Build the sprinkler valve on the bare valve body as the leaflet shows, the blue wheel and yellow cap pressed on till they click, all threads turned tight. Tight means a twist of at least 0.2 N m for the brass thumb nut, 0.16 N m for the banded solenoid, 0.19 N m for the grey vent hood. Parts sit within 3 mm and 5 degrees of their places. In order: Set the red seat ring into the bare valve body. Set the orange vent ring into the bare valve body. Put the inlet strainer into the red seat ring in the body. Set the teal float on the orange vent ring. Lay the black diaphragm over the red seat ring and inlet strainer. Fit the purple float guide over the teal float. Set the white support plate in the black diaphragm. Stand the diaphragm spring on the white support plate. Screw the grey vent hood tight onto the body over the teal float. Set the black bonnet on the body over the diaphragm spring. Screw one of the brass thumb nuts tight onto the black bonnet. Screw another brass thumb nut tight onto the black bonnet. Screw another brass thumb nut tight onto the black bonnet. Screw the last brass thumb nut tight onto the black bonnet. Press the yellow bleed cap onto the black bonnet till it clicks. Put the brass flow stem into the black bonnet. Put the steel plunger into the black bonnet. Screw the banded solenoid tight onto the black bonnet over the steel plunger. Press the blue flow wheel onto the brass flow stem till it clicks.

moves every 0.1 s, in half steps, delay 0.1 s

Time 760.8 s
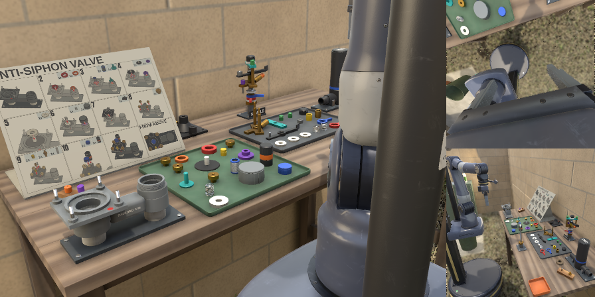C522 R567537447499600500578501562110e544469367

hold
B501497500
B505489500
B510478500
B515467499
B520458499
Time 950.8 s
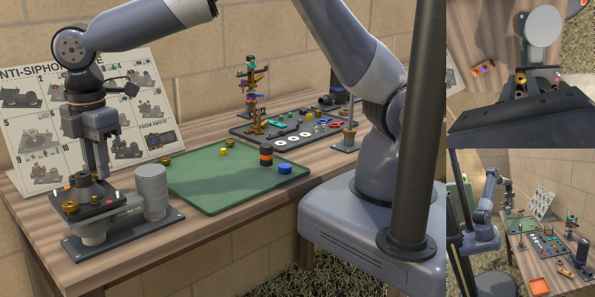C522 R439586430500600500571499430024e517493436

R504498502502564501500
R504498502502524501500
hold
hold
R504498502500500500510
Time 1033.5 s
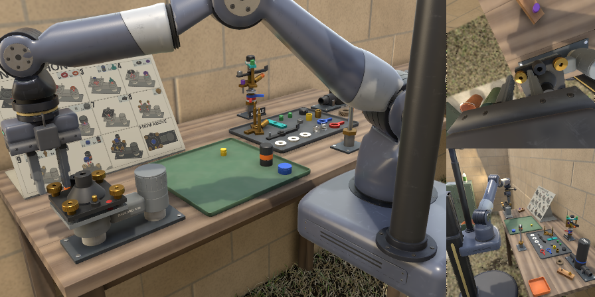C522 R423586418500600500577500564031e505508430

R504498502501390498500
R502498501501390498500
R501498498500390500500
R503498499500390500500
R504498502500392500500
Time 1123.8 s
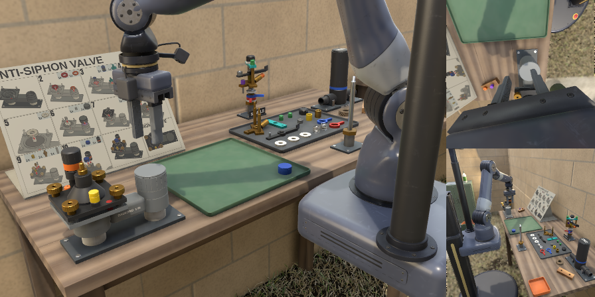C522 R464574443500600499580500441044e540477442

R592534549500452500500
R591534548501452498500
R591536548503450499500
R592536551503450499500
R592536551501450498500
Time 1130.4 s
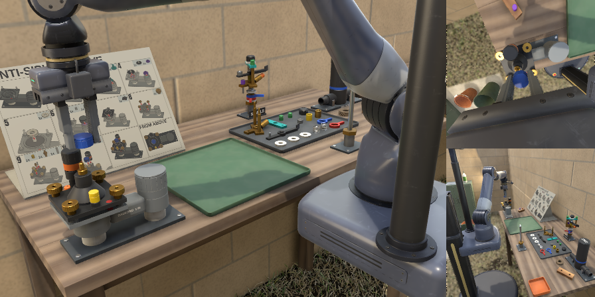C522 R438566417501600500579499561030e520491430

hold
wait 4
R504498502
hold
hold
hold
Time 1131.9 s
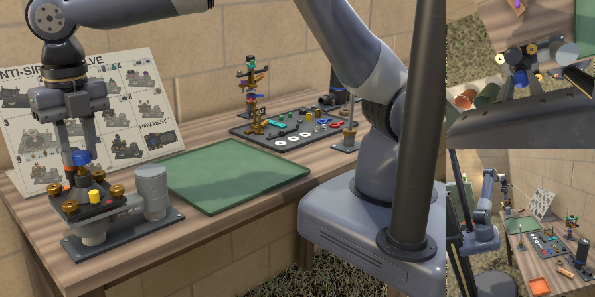C522 R437573417500600500579500561030e518493430

hold
R502502501
hold
hold
R502502501500500500510
R502502501500500500507
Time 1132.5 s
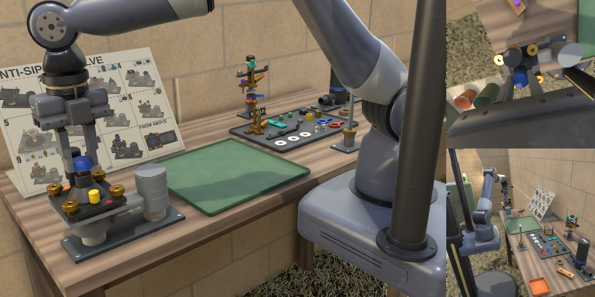C522 R437575417500600500579500561031e518493430

hold
hold
R503488499
R503476499
R504470500
R506472500
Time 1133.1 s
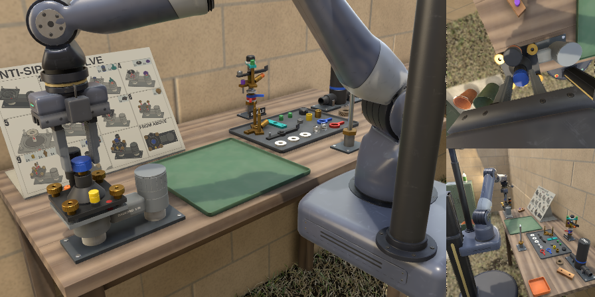C522 R437574416500600500579500561037e518493430

R504478500
hold
R502496501
R502498501500500500463
hold
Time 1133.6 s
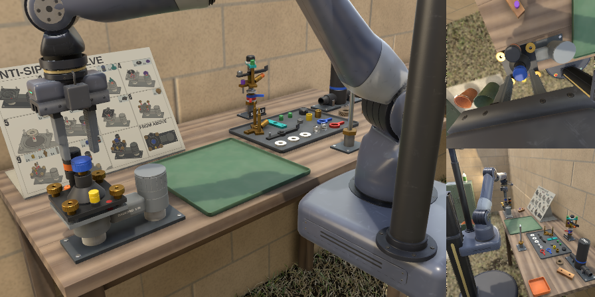C522 R437569416500600500579500561037e519492430

hold
hold
hold
hold
hold
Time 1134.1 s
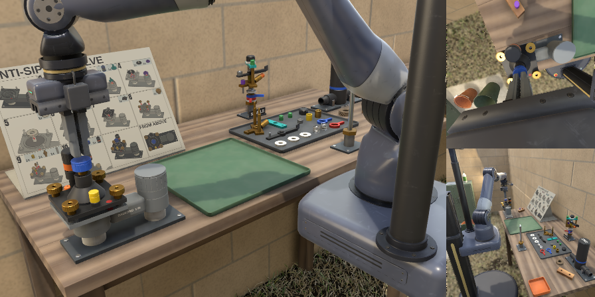C522 R437569416500600500579500561000e519492430

R502508501
R502516501
R502512501
hold
hold
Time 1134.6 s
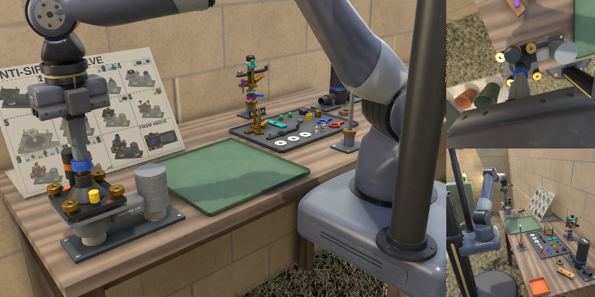C522 R437571416500600500579500561000e519492430

R502510501
R502518501
R502526501
R502532501
R502534501
hold
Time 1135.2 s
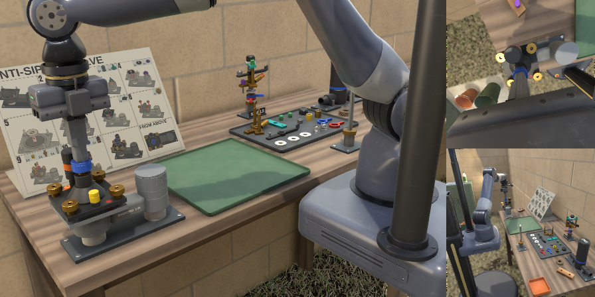C522 R437572416499600500579501561000e519492430

hold
R504512502
R504490500501500498540
R508466497500500500540
R513444488500500500540
R523444475500500500540
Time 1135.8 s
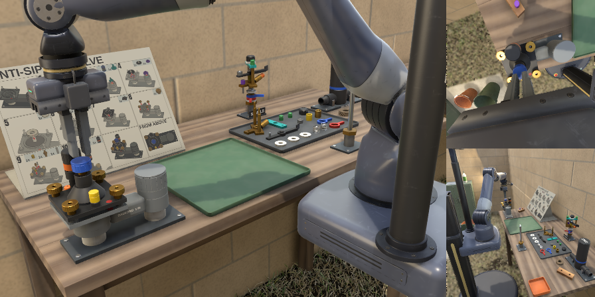C522 R438569416500600500579500561009e520492430

R533452462500500500540
R540456456500500500540
R538462455500500500540
R529472466500500500535
R521480476
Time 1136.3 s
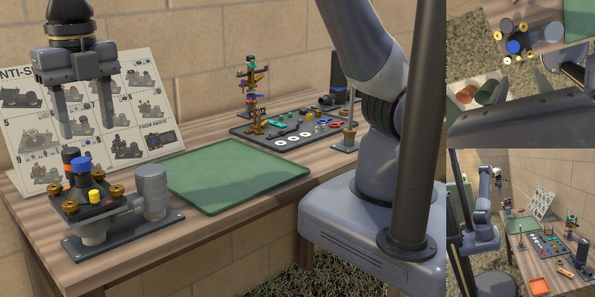C522 R446555405500600500579500561059e527486427

R512488487
hold
hold
R503500503
hold
hold
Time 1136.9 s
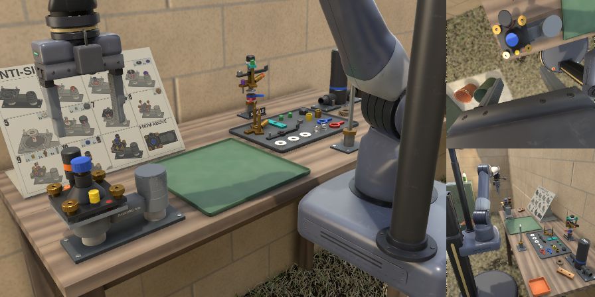C522 R448553402500600500579500561080e529485426

hold
hold
hold
hold
hold
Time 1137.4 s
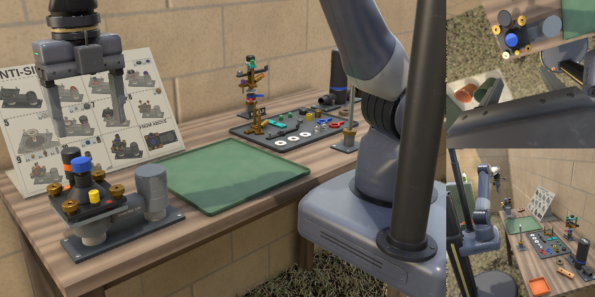C522 R448553402500600500579500561080e529485426

hold
hold
hold
hold
hold
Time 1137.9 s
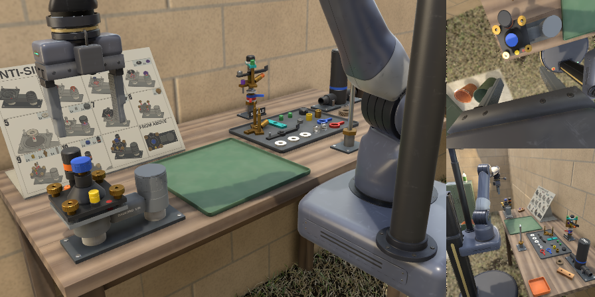C522 R448553402500600500579500561080e529485426

done
